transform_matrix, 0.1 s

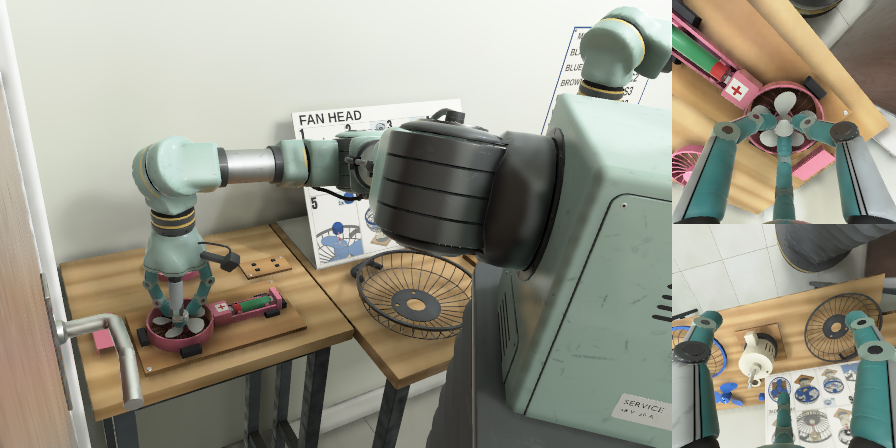R 453 9 251, 0 0 -100, 0 100 0, 142, tips 0 -82 147, 71 41 147, -71 41 147. L 221 557 46, -3 -3 -100, -91 -41 4, 21, tips 0 19 146, 17 -9 146, -16 -9 147. Base. Camera -375 237 608, 85 13 -50, 21 -97 10
right matrix: -1.000 0.003 -0.003 0.453 0.003 1.000 -0.001 0.009 0.003 -0.001 -1.000 0.251; gripper: 0.142; thumb: 0.000 -0.082 0.147; index: 0.071 0.041 0.147; middle: -0.071 0.041 0.147
left matrix: 0.407 -0.913 -0.027 0.221 -0.913 -0.406 -0.028 0.557 0.014 0.036 -0.999 0.046; gripper: 0.021; thumb: 0.000 0.019 0.146; index: 0.017 -0.009 0.146; middle: -0.016 -0.009 0.147
base: 0.000 0.000 0.000

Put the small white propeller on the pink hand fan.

right matrix: -1.000 0.003 -0.002 0.453 0.003 1.000 0.000 0.010 0.002 0.000 -1.000 0.251
left matrix: 0.406 -0.914 -0.003 0.221 -0.914 -0.406 -0.005 0.557 0.003 0.004 -1.000 0.056; gripper: 0.026; thumb: 0.000 0.022 0.146; index: 0.019 -0.011 0.146; middle: -0.019 -0.011 0.147
